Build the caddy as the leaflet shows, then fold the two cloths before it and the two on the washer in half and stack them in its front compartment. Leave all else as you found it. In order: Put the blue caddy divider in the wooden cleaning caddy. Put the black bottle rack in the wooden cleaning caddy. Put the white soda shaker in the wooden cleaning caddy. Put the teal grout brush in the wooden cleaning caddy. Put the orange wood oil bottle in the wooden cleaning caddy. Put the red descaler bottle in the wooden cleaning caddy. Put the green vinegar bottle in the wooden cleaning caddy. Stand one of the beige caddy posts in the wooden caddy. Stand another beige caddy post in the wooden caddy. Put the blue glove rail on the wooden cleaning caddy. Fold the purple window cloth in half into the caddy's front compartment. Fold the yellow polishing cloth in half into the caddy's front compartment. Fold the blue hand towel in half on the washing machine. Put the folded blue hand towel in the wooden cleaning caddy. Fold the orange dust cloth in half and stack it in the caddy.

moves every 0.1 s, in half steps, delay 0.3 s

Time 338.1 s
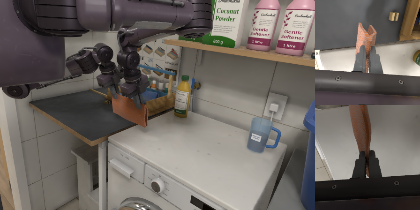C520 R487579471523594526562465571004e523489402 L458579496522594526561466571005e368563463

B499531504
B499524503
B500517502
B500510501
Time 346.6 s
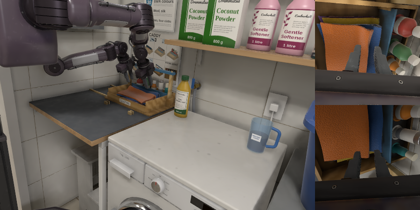C520 R495581561525591532558459571023e484493469 L465581585526591531558459571024e377553521

hold
L498496498
hold
hold
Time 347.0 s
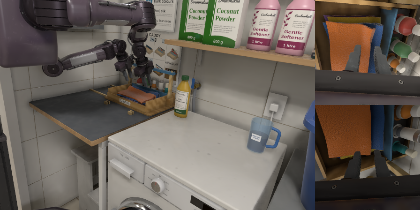C520 R493579559525591532558459571023e486491467 L464579584526591531558460571024e376554521

R492496485500500500509 L491498491500500500508
R484496472498500500526 L482496482500500500522
R476494459 L473494475
R469492448498500502540 L468494468498500500540
R465492434496500503540 L459494461496500503540
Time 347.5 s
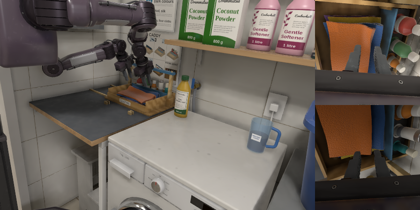C520 R493579558525591532558459571023e486491466 L463579583526592531558460571024e375554521

R464492424496502503540 L454494456496500503540
R465492420495504505534 L452496454496500503534
R471494415493506505526e521492461 L451500452496500503527
R476496412493508507500e521490459 L453502452497498504500
